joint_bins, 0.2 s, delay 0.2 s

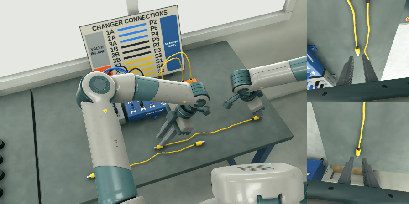R joints 113 43 -121 123 -93 96 -18, 516 -340 59, 4 -47 -88, 100 6 1, 24. L joints 108 7 -111 107 -74 96 9, 487 72 58, -3 49 -87, -100 -9 -2, 24. Torso joints 594. Base. Camera -70 203 1053, 59 -11 -80, -24 -97 -4

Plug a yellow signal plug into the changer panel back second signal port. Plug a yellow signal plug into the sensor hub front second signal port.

128 128 128 128 128 128 128 48 128 128 128 128 128 128 128 49 128 128 128 128
